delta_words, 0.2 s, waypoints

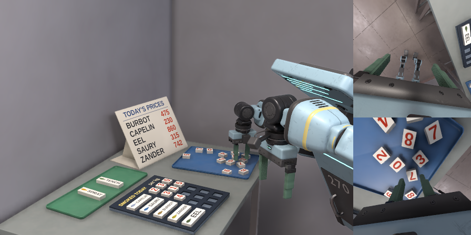R 285 691 1737, -1 100 0, 95 1 30, 40. L 263 492 1043, 0 100 0, -34 0 94, 110. Base. Camera 741, 0 28 96, 100 0 0

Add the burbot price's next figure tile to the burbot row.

R down 3 L right 0 B500500500
